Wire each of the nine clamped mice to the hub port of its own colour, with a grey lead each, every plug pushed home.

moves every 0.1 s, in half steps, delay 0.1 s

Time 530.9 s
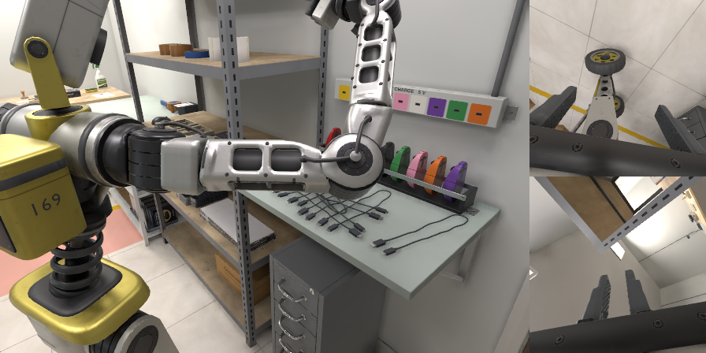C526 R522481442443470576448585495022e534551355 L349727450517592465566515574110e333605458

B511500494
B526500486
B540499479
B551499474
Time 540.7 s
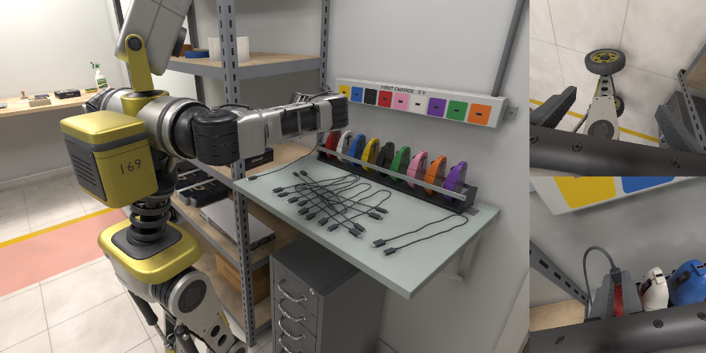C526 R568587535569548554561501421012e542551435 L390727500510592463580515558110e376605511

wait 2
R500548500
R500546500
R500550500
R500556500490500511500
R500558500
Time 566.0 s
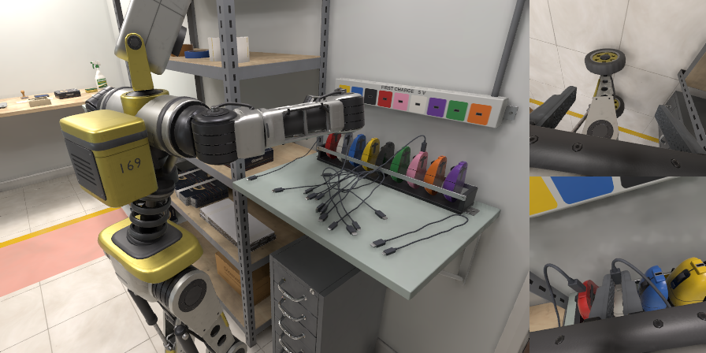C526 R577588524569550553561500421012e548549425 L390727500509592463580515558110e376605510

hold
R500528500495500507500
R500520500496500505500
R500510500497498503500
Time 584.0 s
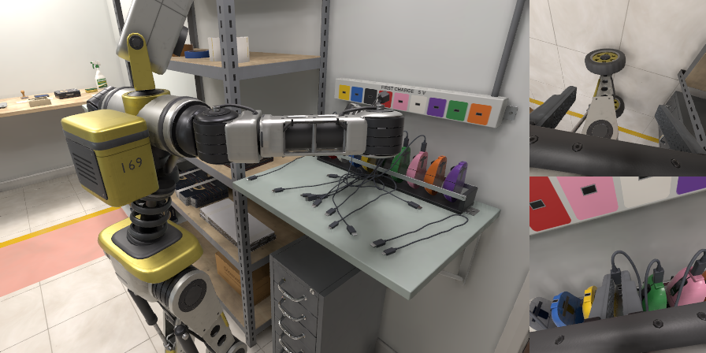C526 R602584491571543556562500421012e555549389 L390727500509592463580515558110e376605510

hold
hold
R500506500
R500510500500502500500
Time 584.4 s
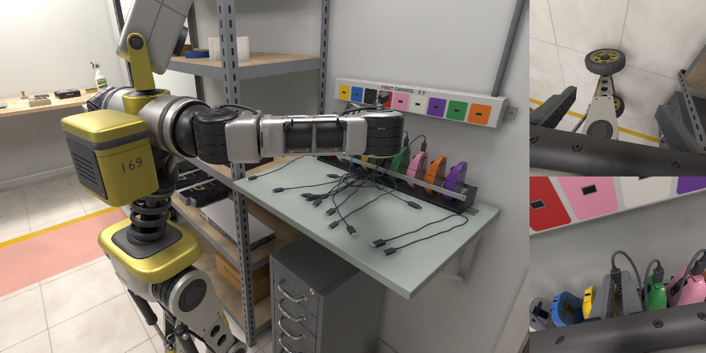C526 R602584491571543556562500421012e555550389 L390727500509592463580515558110e376605510

R502514501
R500516500
R500518500
R498520499497500501500
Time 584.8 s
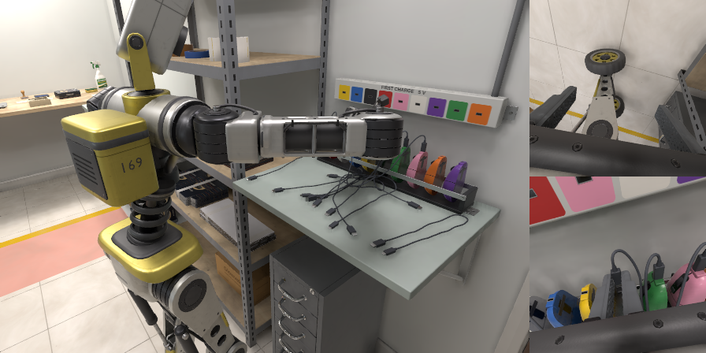C526 R603587491572542555561500421012e555551390 L390727500509592463580515558110e376605510

R500526500496500505500
R500530500495500507500
R500534500495500507500
R500534500494500506500
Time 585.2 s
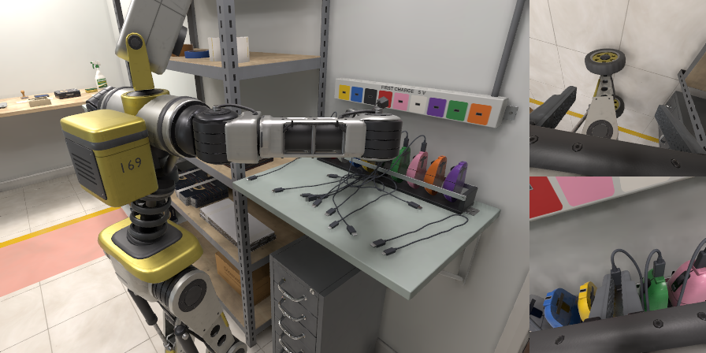C526 R603588491572542555561500421012e555552390 L390727500509592463580515558110e376605510

hold
hold
R501526498495498507500
R500518500496498505500
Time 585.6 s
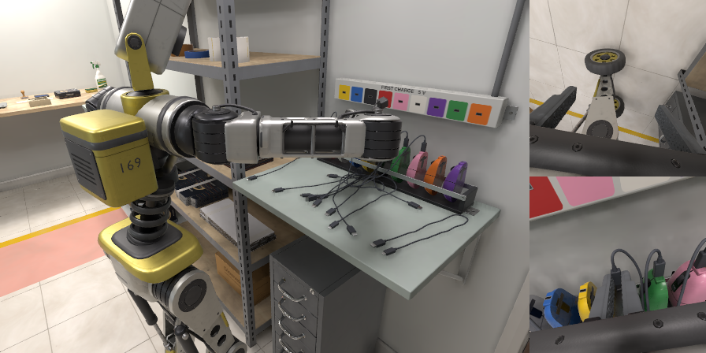C526 R603588491572542555561500421012e555552390 L390727500509592463580515558110e376605510

R500510500497500501500
R500502500500500500511
R500500500
hold
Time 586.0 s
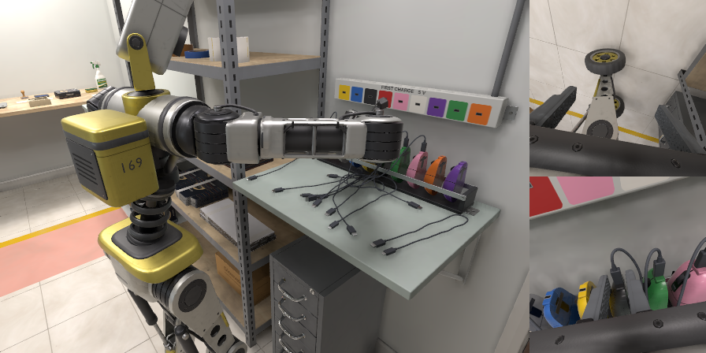C526 R603588491572542555561500421023e555552390 L390727500509592462580515558110e376605510

hold
hold
hold
R478490484e500488483
R454482468500500506500
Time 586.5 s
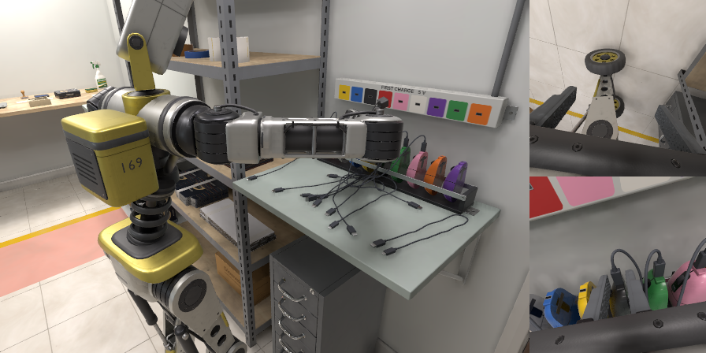C526 R602588490572542555561500421023e555551388 L390727500509592463580515558110e376605510

R428492459498502529500
R407510458493502555500
R401524462489504571500
R405534468487508578500
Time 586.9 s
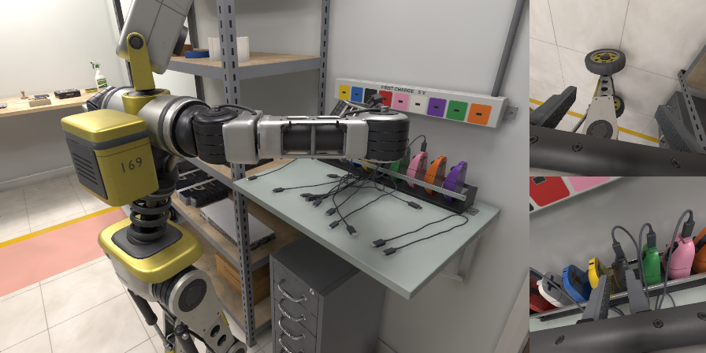C526 R585587481558562553558514420023e554547380 L390727500509592463580515558110e376605510

R406542472483512581500e500486506
R408542473480514580500
R408542473474516578500
R405544474468518576500
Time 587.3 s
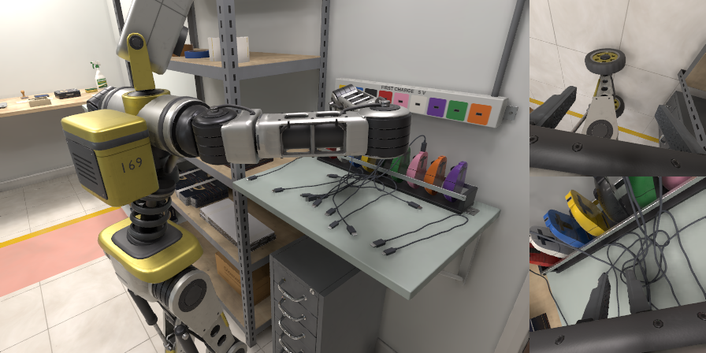C526 R563597474510593536532531411023e554546382 L390727500509592463580515558110e376605510

R407544475463518572500
R410546474460518569500
R411554474458518563500
R417560476459516555500
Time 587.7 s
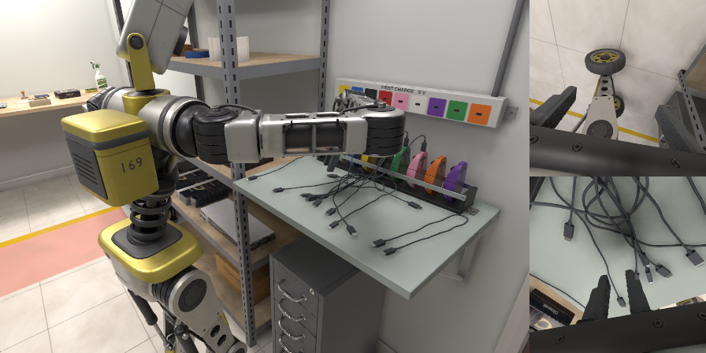C526 R545606469469594513509516402023e555551392 L390727500509592463580515558110e376605510

R437556481472508535500
R458544487489504513500e499514508
R479524492
R494508498500500500500
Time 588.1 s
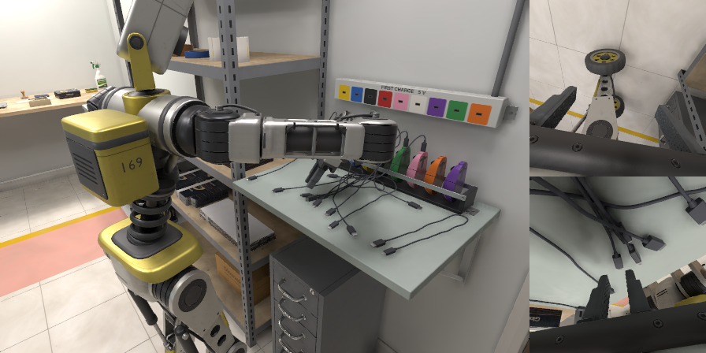C526 R533617465450587500501500400023e555555395 L390727500509592463580515558110e376605510

hold
hold
R500514500
R501528498
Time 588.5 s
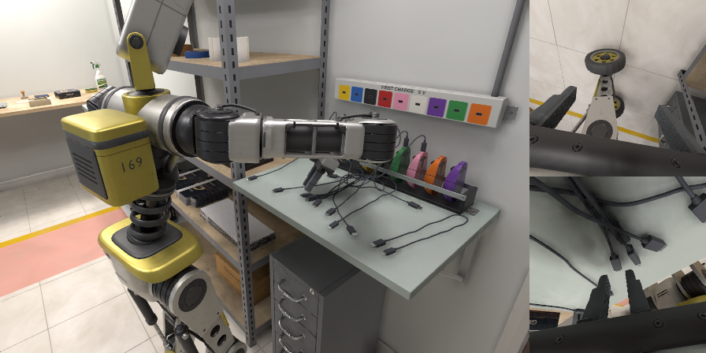C526 R533617465450587499501500400023e555555395 L390727500509592463580515558110e376605510

R503532499
R502526501
R500514500
R500504500
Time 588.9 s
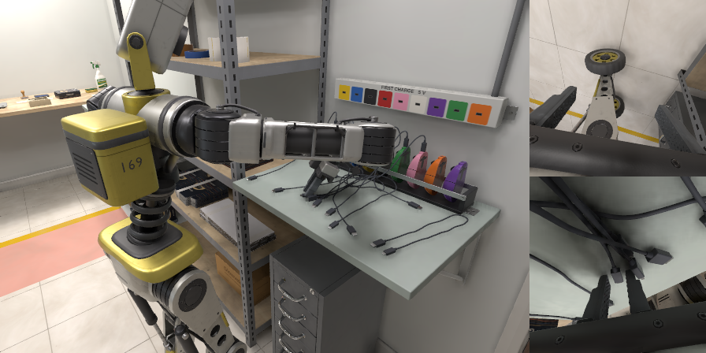C526 R533623465450587499501500400023e555557396 L390727500509592463580515558110e376605510

hold
R500504500500502500477
hold
hold
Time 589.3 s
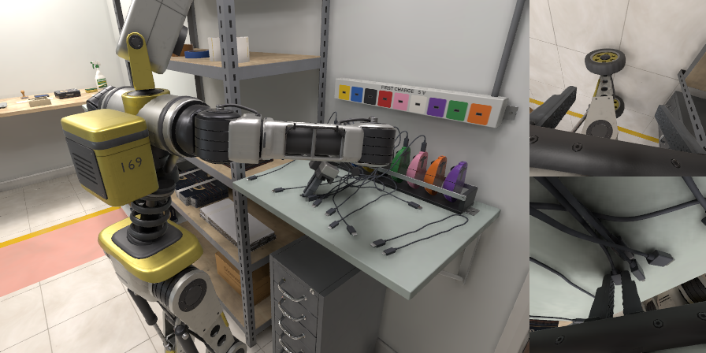C526 R533623465450587500501500400012e555557396 L390727500509592463580515558110e376605510

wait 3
R506478506
R516450514503498497500
R536428535516494480500
R554424550529488462500
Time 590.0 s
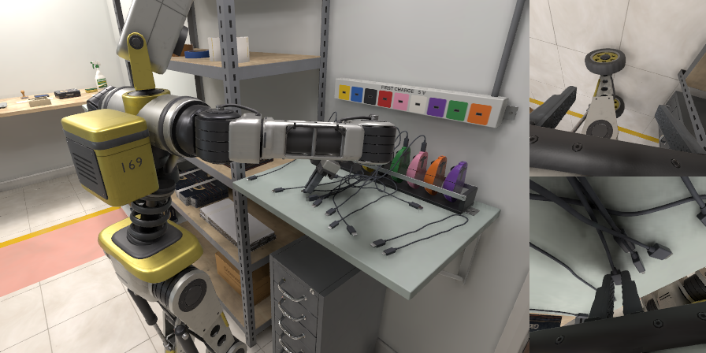C526 R537614469455589503503505400012e555553396 L390727500509592462580515558110e376605510

R564428559539484446500
R569438563542480438500
R570442564537478433500
R570444564532480429500
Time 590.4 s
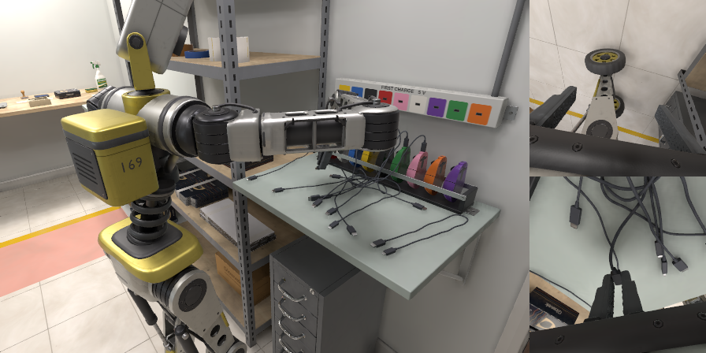C526 R550602480490597524521526406012e555546395 L390727500509592463580515558110e376605510

R568444565529482427500e497470514
R569442563525482426500
R570444564520484422500
R572450565515486423500
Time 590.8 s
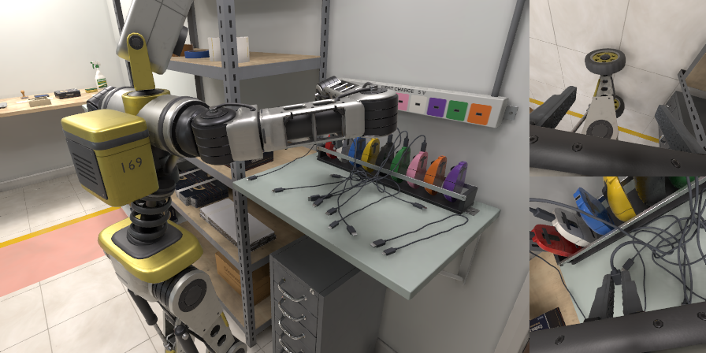C526 R565589495535582545549524416012e555541400 L390727500509592463580515558110e376605510

R577462569510490427500
R581480570506496436500e491508560
R567502556504498461500e490508550
R548516537502500484500
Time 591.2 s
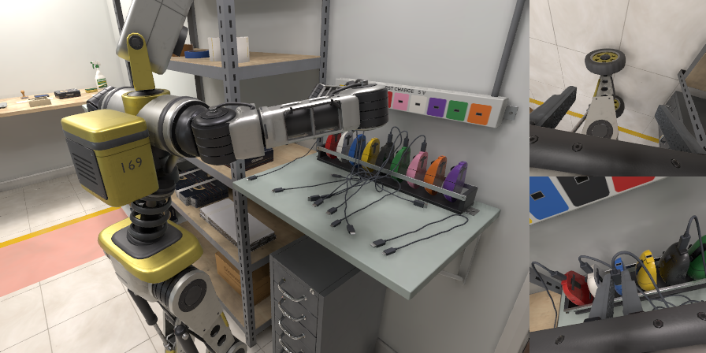C526 R582582511567551553562501421012e553542411 L390727500509592462580515558110e376605511

R526514516
hold
hold
hold
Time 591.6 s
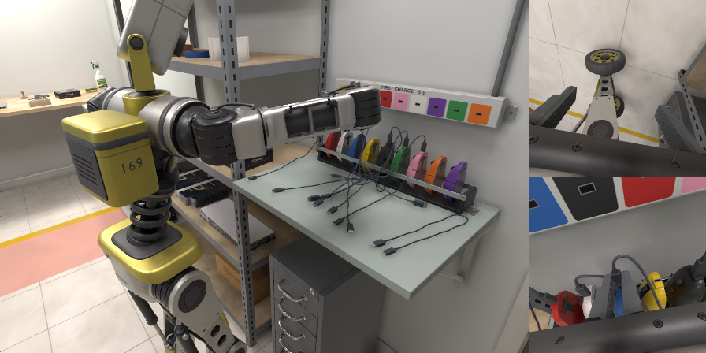C526 R585584513569550553561500421012e552543413 L390727500509592463580515558110e376605511

R502502501
hold
R500504500
R500508500
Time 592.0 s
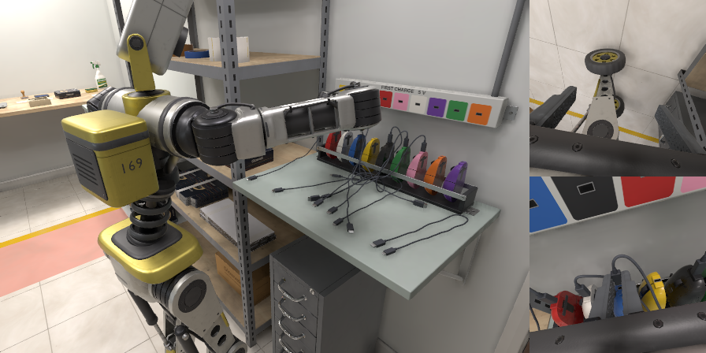C526 R586585513569550553561500421012e552543413 L390727500509592463580515558110e376605511

R500514500
R500516500500498500500
R500516500
R502520501499500502500
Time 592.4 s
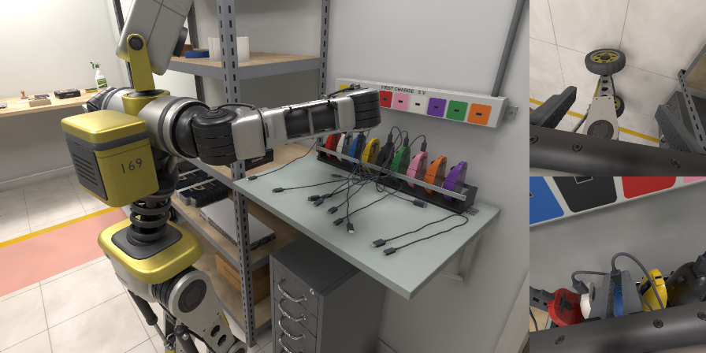C526 R585586513568549554562500421012e552545413 L390727500509592463580515558110e376605511

R502526501496502505500
R502534501
R502540501495500507500
R502544501493498508500
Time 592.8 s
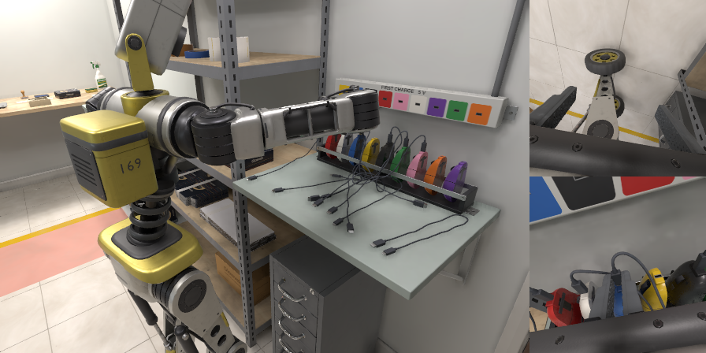C526 R585587513569549553561501421012e552545413 L390727500509592463580515558110e376605511

R502544501
R502538501493500508500
hold
hold
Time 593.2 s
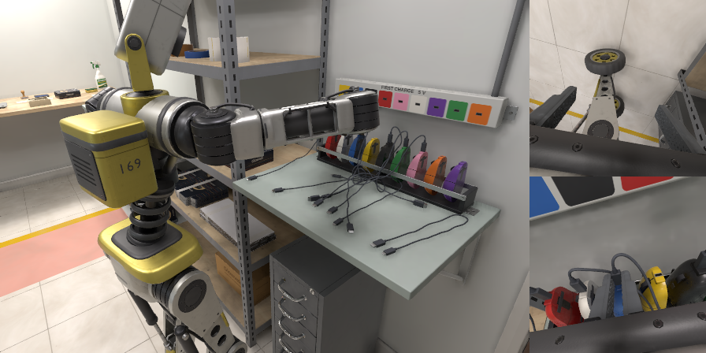C526 R586588513568550553561500421012e552546414 L390727500510592463580515558110e376605511

R502530501495500507500
R502520501497500503500
R502510501497500501500
R502502501499500502511
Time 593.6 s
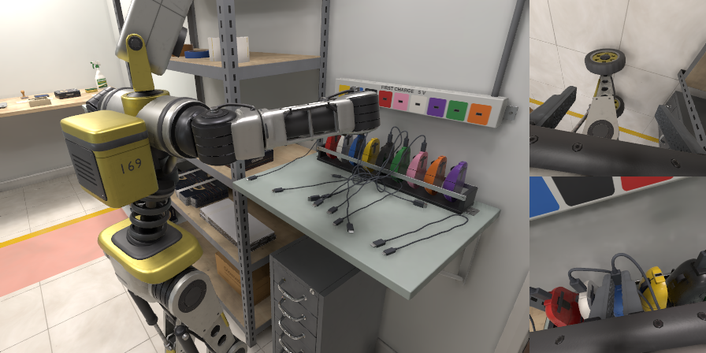C526 R585588513569549553561500421012e552546413 L390727500509592463580515558110e376605511

R502500501
hold
hold
hold
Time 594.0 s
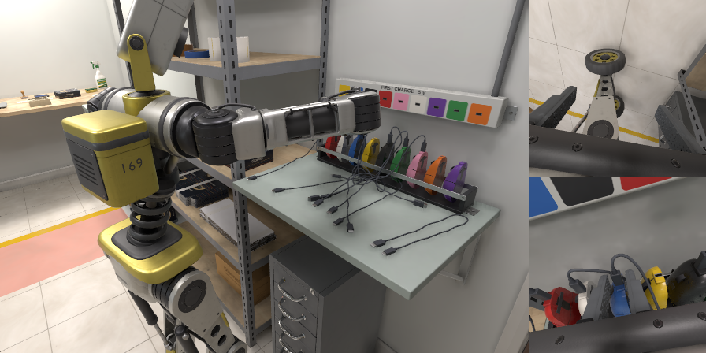C526 R586588513568550553561501421023e552546413 L390727500509592463580515558110e376605511

hold
R478488484
R456478463498500506500e506478470
R439488433488504528500e507466451
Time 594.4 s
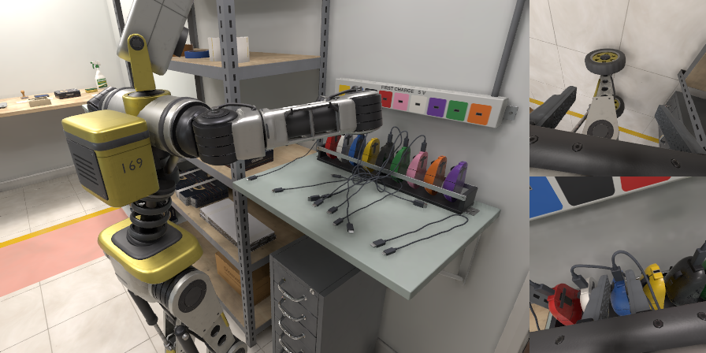C526 R579585507566554552561502421023e553543410 L390727500509592462580515558110e376605510

R428510410476508553500
R425532401467512567500
R428542399463516572500
R431550398460518575500
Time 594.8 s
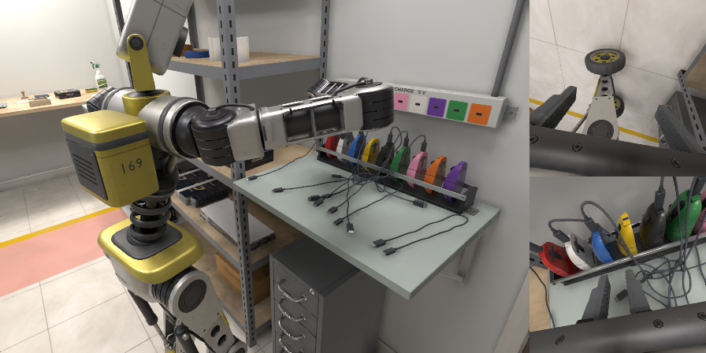C526 R566591489540585533552509415023e554540399 L390727500509592463580515558110e376605511

R432554399458518574500
R435562404456518569500e503518486
R440568412458518562500e503524492
R456564435471512538500e502522494
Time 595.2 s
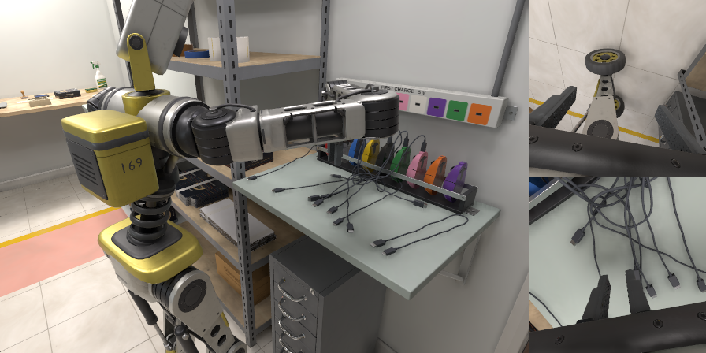C526 R551605466491600499535502406023e555544395 L390727500509592462580515558110e376605510

R475552459488506517500
R487530483495502507500
R496510494
hold
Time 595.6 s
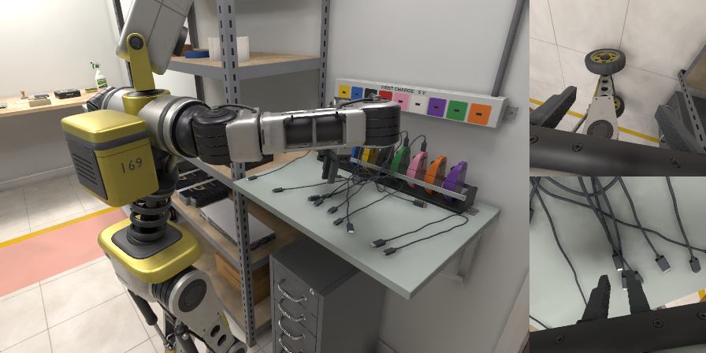C526 R548611463486599495534500406023e555546394 L390727500509592462580515558110e376605510

hold
R489506502498500506495
R476516506495498515500
R464522510490498526500
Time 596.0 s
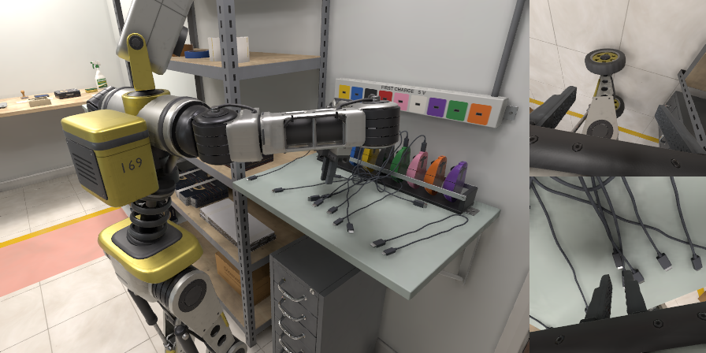C526 R546612463481598493534500406018e555547396 L390727500509592463580515558110e376605510

R458526510488498532500
R464534506489498530500
R475540504492500523500
R489536502496500511500
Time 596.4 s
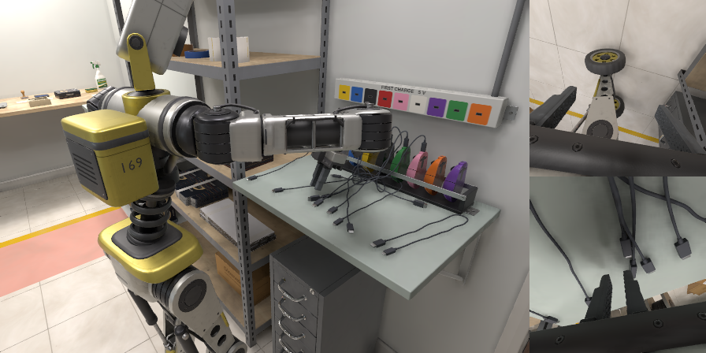C526 R538620465460590485535500406018e555553403 L390727500509592463580515558110e376605510

R498526499
R503514492
R505504485
R507500481
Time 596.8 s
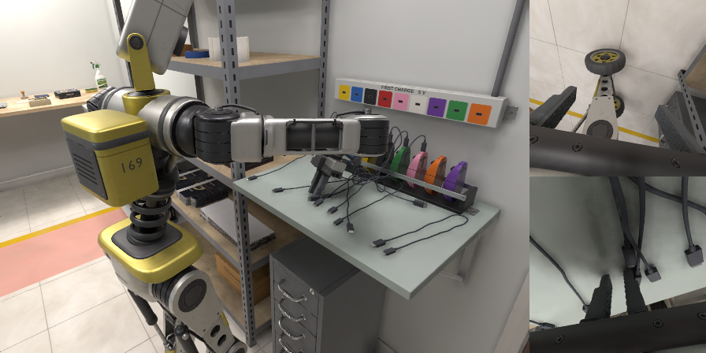C526 R539623463460590485535500406018e555555402 L390727500509592463580515558110e376605510

R507500481
R506500483
R506500483
hold
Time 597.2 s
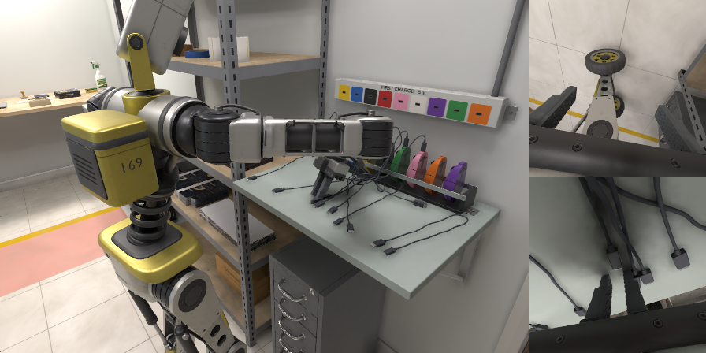C526 R540623459460590485535500406018e555555398 L390727500509592463580515558110e376605510

R501500496
hold
hold
hold
hold
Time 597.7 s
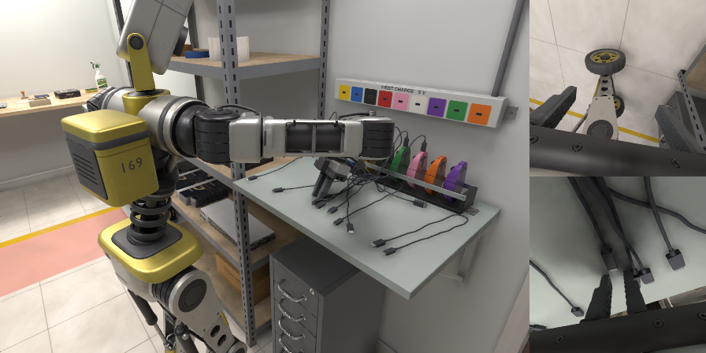C526 R540623459460590485535500406018e555555398 L390727500509592463580515558110e376605510

R511498504506500502500
R523498508513500505500
R526500510516500504500
R524500511514500503500
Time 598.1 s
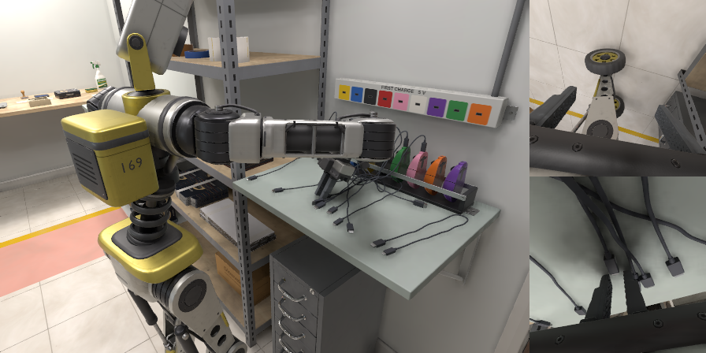C526 R545623461458590493535509407018e555555396 L390727500509592463580515558110e376605510

R524500511514500503500
R524500509514500503500
R515500505
R505500504504500501500
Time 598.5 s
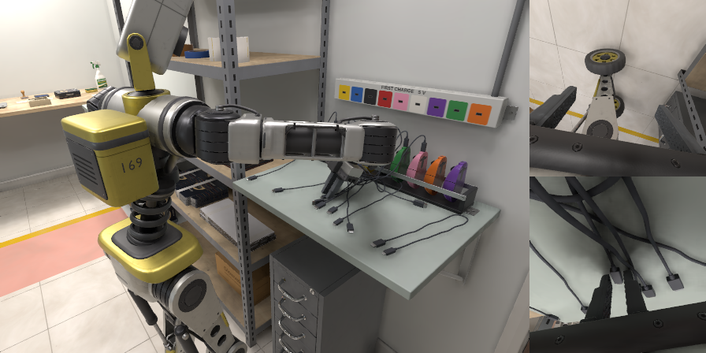C526 R549623462456590499535516408018e555556395 L390727500509592463580515558110e376605510

R499500502
hold
R499500497500500500482
hold
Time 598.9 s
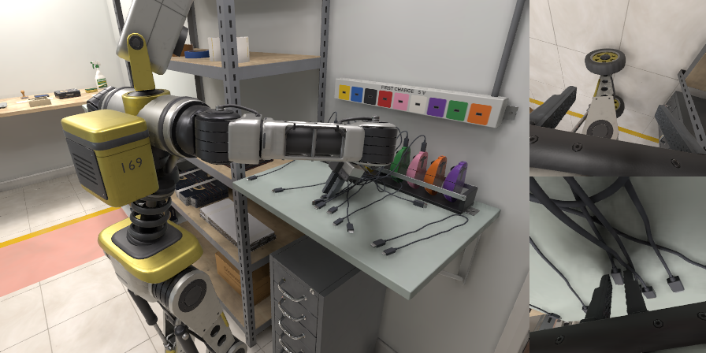C526 R548623462456590500535517408018e555556394 L390727500509592463580515558110e376605510

R500500500
hold
hold
hold
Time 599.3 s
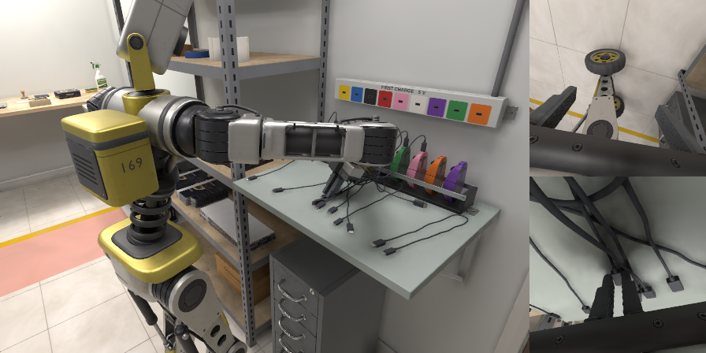C526 R548623462456590500535517408012e555556394 L390727500509592463580515558110e376605510

hold
hold
R500500500500500500510
R500500500500500500506
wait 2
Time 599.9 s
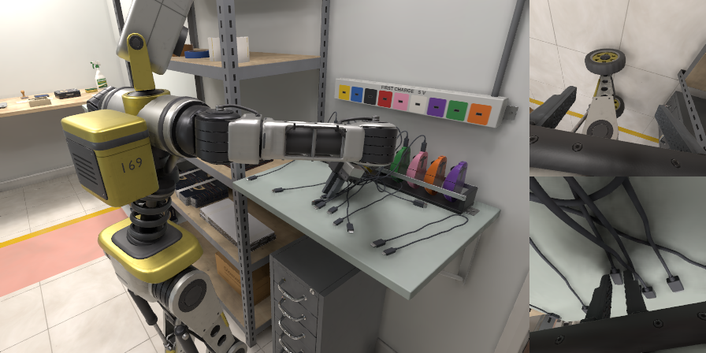C526 R548623462456590500535517408018e555556394 L390727500509592463580515558110e376605510

R498502499494500500500
R497504501482500502500
R497504501475500504500
R497504501475502506500
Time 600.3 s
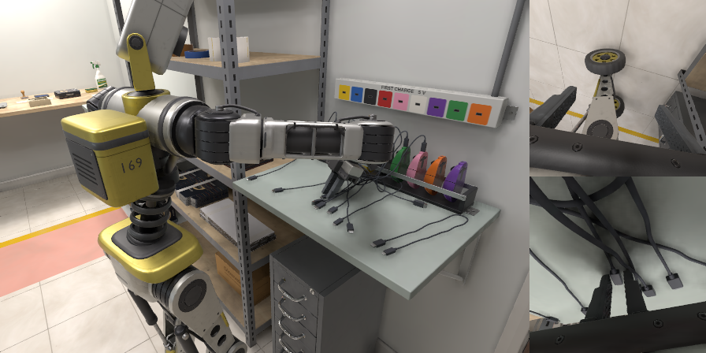C526 R548623462454588488535505406018e555557400 L390727500509592462580515558110e376605510

R498504499480502503500
hold
hold
hold
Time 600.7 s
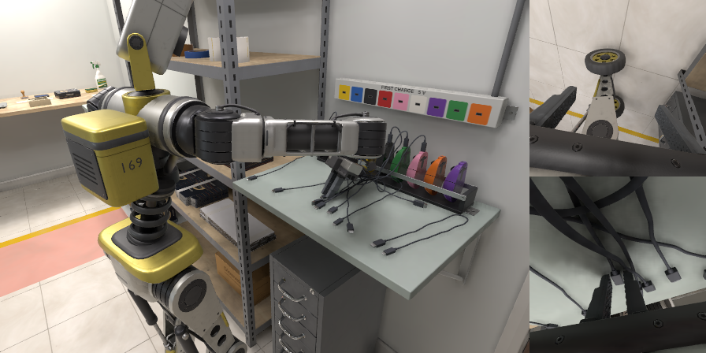C526 R548623462453587483534499406018e554557405 L390727500509592463580515558110e376605510

R498504499500500500482
hold
hold
hold
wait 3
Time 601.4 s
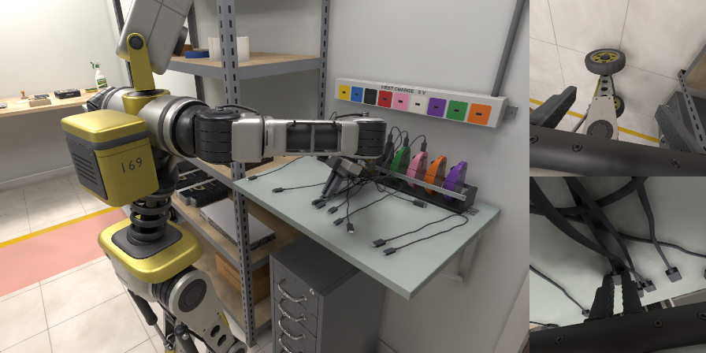C526 R548623463453587483534500406012e554557405 L390727500509592462580515558110e376605510

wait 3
R506474502
R517444512504498495500
R537424533522496476500
R555420548536492454500
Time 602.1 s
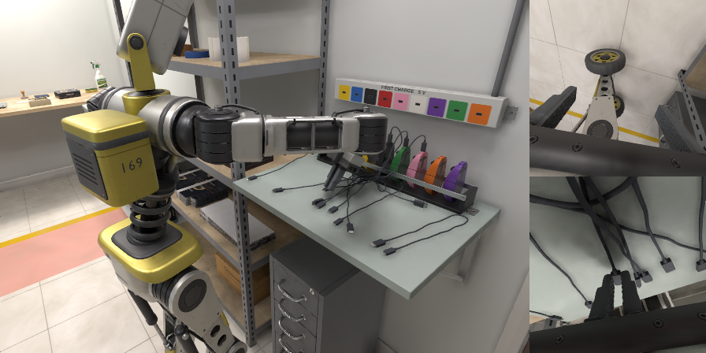C526 R554611467465593491536505407012e554552404 L390727500509592462580515558110e376605510

R567420556545490440500
R570428559548488432500e501450462
R572432560546488427500e500464466
R572432560542490426500e499478474
